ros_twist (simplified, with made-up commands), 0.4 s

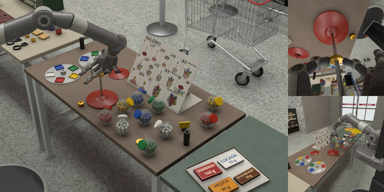R 703 -2 182, -27 40 -88, -94 -29 16, 35, tips 0 -30 158, 30 115 164, 0 29 161, -30 115 164. Base. Camera 165 -2018 1493, 30 76 -58, 93 -38 -1

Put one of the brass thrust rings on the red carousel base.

twist: {linear: {x: -0.001, y: -0.001, z: -0.172}, angular: {x: 0.00, y: 0.00, z: 0.00}}
gripper: {position: 0.020}
thumb: {thumb_x: 0.000, thumb_y: 0.000, thumb_z: 0.000}
index: {index_x: 0.000, index_y: 0.000, index_z: 0.000}
middle: {middle_x: 0.000, middle_y: 0.000, middle_z: 0.000}
ring: {ring_x: 0.000, ring_y: 0.000, ring_z: 0.000}
cmd_vel: {linear: {x: 0.000, y: 0.000}, angular: {z: 0.000}}
